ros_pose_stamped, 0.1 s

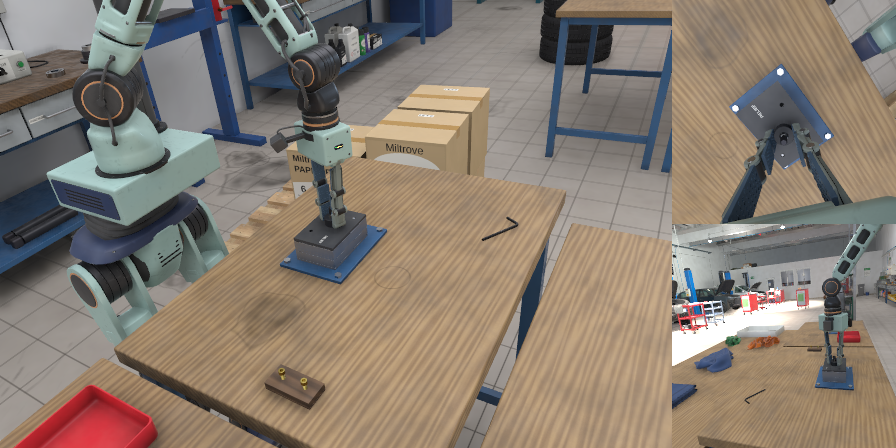R 422 119 964, -1 -1 -100, -92 38 0, 29. Base. Camera 928 -589 1477, -49 69 -53, 85 52 -11
pose: {position: {x: 0.4219, y: 0.1189, z: 0.9635}, orientation: {x: 0.556, y: -0.831, z: 0.002, w: 0.004}}
gripper: {position: 0.0292}
base: {forward: 0.0000, left: 0.0000, turn_left: 0.000}

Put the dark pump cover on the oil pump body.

pose: {position: {x: 0.4219, y: 0.1188, z: 0.9641}, orientation: {x: 0.556, y: -0.831, z: -0.002, w: 0.003}}
gripper: {position: 0.0181}
base: {forward: -0.0001, left: 0.0002, turn_left: 0.000}
